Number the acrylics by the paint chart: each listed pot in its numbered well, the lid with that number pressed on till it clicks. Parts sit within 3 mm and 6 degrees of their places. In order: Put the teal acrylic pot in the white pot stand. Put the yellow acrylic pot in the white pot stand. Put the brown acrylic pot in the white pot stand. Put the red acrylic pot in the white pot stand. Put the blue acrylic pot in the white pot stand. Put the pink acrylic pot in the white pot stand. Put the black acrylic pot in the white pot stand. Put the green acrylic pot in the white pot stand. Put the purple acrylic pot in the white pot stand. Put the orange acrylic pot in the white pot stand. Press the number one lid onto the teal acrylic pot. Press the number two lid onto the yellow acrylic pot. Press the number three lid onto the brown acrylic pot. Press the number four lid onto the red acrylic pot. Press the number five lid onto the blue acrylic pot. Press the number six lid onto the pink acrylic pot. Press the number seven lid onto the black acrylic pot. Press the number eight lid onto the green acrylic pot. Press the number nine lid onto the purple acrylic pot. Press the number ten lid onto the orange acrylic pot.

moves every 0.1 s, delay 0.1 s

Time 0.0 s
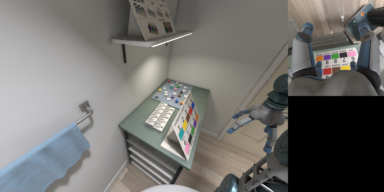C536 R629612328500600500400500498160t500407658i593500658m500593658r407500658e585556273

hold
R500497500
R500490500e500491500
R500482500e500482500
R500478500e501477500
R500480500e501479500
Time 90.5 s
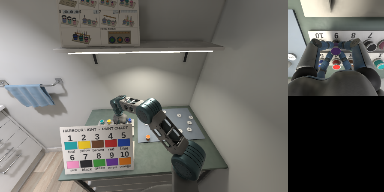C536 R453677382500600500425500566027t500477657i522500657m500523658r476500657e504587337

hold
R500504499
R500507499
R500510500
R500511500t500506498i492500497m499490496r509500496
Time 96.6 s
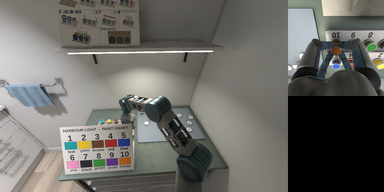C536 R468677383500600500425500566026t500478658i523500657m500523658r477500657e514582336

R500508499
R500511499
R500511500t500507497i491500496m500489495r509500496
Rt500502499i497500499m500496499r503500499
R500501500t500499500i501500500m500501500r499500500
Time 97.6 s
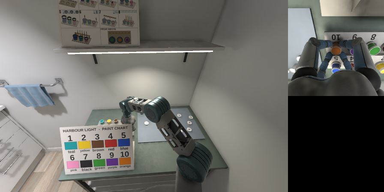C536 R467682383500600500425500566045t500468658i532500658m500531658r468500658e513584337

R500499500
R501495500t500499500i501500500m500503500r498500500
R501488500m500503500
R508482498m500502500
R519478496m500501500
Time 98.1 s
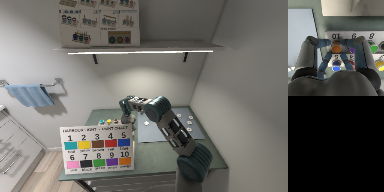C536 R469677382500600500425500566050t500466658i534500658m500535657r466500657e515581336

R535482494m500499500
R548491492
R554499490
R555502490
R555503490e537491486
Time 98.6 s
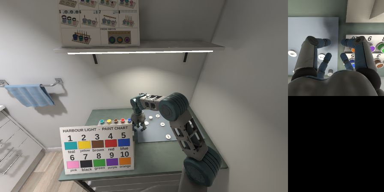C536 R493673378500600501425499566050t500466658i534500658m500534657r466500657e532572329

R556503490
R556503489
R555503490
R555503490
R556503490
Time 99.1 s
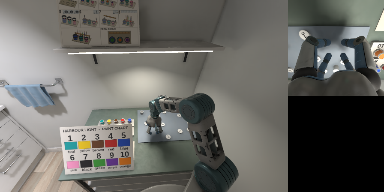C536 R523675373500600500425500566050t500466658i534500658m500534657r466500657e551567321

R554504490
R551506491
R540509493
R526511495
R513509497
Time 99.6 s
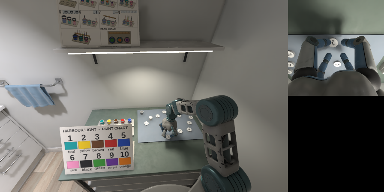C536 R545679369500600500425500566050t500466658i534500658m500534657r466500657e562566317

hold
hold
hold
hold
R499510500t500502500i498500500m500498500r502500500
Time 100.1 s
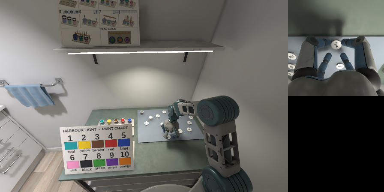C536 R547680369500600500425500566050t500466658i534500658m500534657r466500657e563566317

R499519500t500503499i496500499m500496499r504500499
R499519500t500504499i494500499m500495499r505500499
R499513500i497500499m500498499r503500499
R500508500t500503499i496500499m500497499r503500499
R500506500t500504501i496500501m500497501r503500501
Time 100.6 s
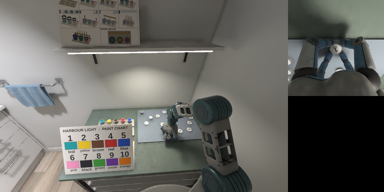C536 R546687369500600500425500566042t500470657i529500657m500530656r470500656e561569321

Rt500503501i497500501m500498501e501504499
Rt500503501m500498501
Rt500505500i496500500m500496500r504500500
Ri495500500m500496500r505500500
Rt500505500m500496500r505500500
Rt500502499i498500499m500498499r502500499
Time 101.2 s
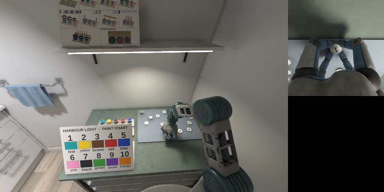C536 R546686369500600500425500566034t500474658i527500658m500527658r473500658e561570321

Rt500504498i495500498m500495498r505500498
R500502501
R499496501
R495489501t500503499
R489484502
R479485504500499500500
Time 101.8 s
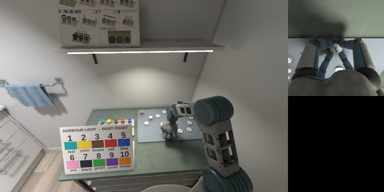C536 R544683369500600500425500566033t500474657i526500657m500526657r474500657e561568319

R470489506500498501500
R465493507501498501500
R465496507501498501500
R465497508501497501500
R465497508502497501500
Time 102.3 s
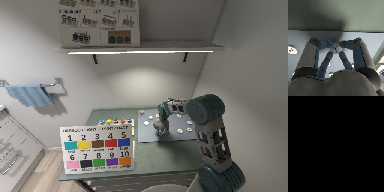C536 R527679373499600501422498563033t500474657i526500657m500526657r474500657e552568322

R465497507502497501500
R465497506502497501500
R465497507502497501500
R465497507502497501500
R465497508502497501500
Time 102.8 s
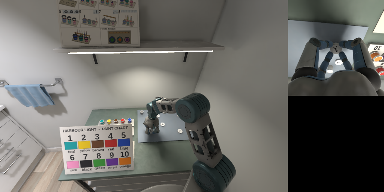C536 R508677376497600505419495558033t500474657i526500657m500526657r474500657e542570325

R465497508502497501500e482508506
R465497507502496501500
R465497506502496501500
R464497507502496501500
R464497507502497501500
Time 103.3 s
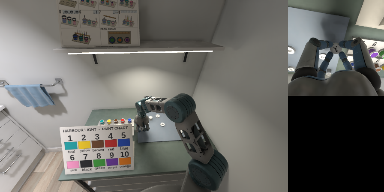C536 R489676380496600507415492553033t500474657i526500657m500526657r474500657e532574328

R465496507502497501500
R465497507502496501500
R465497508503496501500
R465497507503496501500
R465497507502497502500
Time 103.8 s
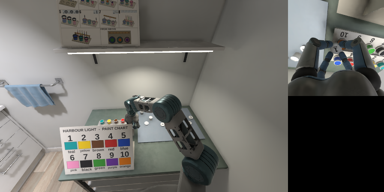C536 R470674384494599511412489546033t500474657i526500657m500526657r474500657e520577331

R465497507502497502500
R465497507502497501500
R465497507502496501500e478513505
R465497507502496501500e477513505
R466497507502497501500e476514505
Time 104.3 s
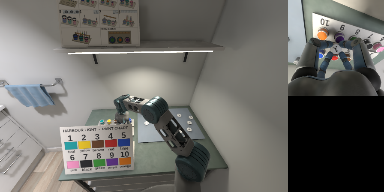C536 R451672388491599513410486541033t500474657i526500657m500526657r474500657e508583335

R465497507502497501500
R464497507503497501500
R465497507502497501500
R465497507502498501500
R465497508502498501500
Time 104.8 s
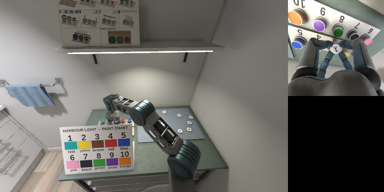C536 R432671392489598515408484536033t500474657i526500657m500526657r474500657e493590337

R465497507502498501500
R464497507502498501500
R465497507
R468498507
R473500506
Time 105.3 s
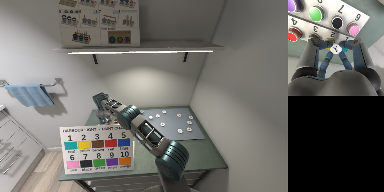C536 R414669396488598516407483533033t500474657i526500657m500526657r474500658e476601338

R480502505
R486503504
R493502502
hold
hold
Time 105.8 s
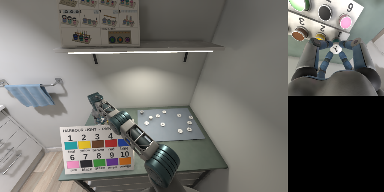C536 R408670397488598517407483533033t500474657i526500657m500526657r474500658e468607337

hold
R499504500t500504499i494501498m500493498r506501498
R499508500t500507497i490501495m500489495r511501495
R498507502i488501495m500488495r512501495
R497505503
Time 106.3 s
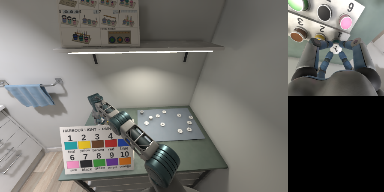C536 R407673397488598517407483533032t500475657i525500657m500525657r474500657e467609337

R498504502t500507497
R500505501
R502508500t500506498i491501496m500491496
R502513499t500504499i493500497m500495498r504500498
R502517499t500505499i492500497m500494498
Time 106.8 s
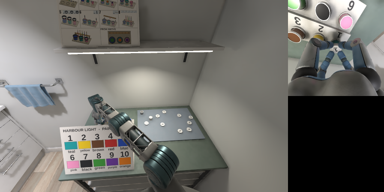C536 R406674398487597518407482533025t500476656i523500656m500520655r479500655e467610338

R502520500t500506498i491500497r507500498
R501520500m500494498r507500498
hold
hold
R501510500
R501502500t500504498i493500497m500496498r505500498
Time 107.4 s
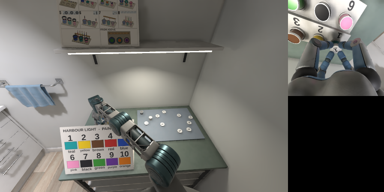C536 R406674398486597519407481533025t500477656i523500656m500520655r479500654e467609338

R501500501t500501499i498500499m500498499r502500499
R502498500t500499500i501500500m500501500r499500500
R502492499t500497500i503500500m500503500r497500500e502500501
R505486498t500495500i505500500m500505500r495500500e505494502
R516484496t500491500i509500500m500510501r491500501e520480503
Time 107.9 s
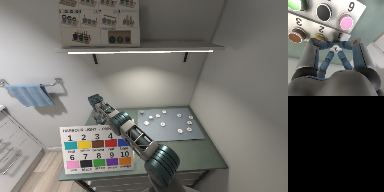C536 R407672397488598517407482533028t500475656i525500656m500522655r478500655e469608337

R531485495499500500500t500493501i508500501m500510502r491500502e535469505
R546490495499501500500t500495501i506500501m500509502r492500502e548467503
R553497494498502500500
R556501494497503499500i502500501
R557503495497503499500r498500501
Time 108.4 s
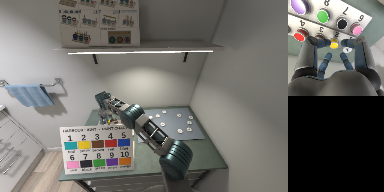C536 R427667395488598517408483535048t500466657i533500657m500533657r467500657e492592338

R557504495497504499500t500499500m500501500
R558503495497504499500
R557503495497504499500
R556503495497504498500
R556503495497504498500
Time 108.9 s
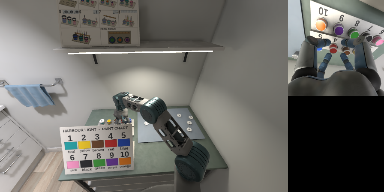C536 R458669392491599514410486542050t500465657i534500658m500534657r466500657e515582335

R556503496497504499500e538490494
R557503496497504499500
R557503495497504498500
R556504495497504498500
R556504496497505499500
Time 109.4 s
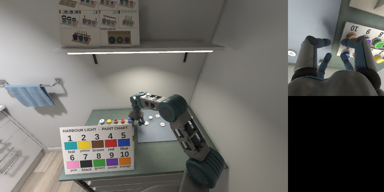C536 R488671389494599510414490549050t500465657i534500658m500534657r466500657e534576331

R557503496497505499500
R556503495497504498500
R556503495497504498500
R556503496497505499500e530498493
R557504496498504499500
